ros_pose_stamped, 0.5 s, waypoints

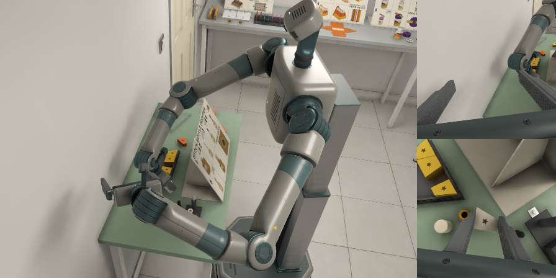R 537 17 65, -36 -28 -89, -61 79 -1, 46. L 669 324 459, 34 -81 -48, -94 -32 -12, 128. Base. Camera 522 1122 1350, -10 -73 -67, -99 9 5
right_pose: {position: {x: 0.5368, y: 0.0170, z: 0.0647}, orientation: {x: 0.314, y: -0.920, z: 0.078, w: 0.220}}
right_gripper: {position: 0.0458}
left_pose: {position: {x: 0.6692, y: 0.3237, z: 0.4589}, orientation: {x: 0.683, y: -0.524, z: 0.441, w: 0.254}}
left_gripper: {position: 0.1280}
base: {forward: 0.0000, left: 0.0000, turn_left: 0.000}

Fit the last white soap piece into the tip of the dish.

right_pose: {position: {x: 0.5303, y: -0.0168, z: 0.0664}, orientation: {x: -0.013, y: -0.972, z: -0.002, w: 0.236}}
right_gripper: {position: 0.0399}
left_pose: {position: {x: 0.6691, y: 0.3237, z: 0.4589}, orientation: {x: 0.683, y: -0.524, z: 0.441, w: 0.254}}
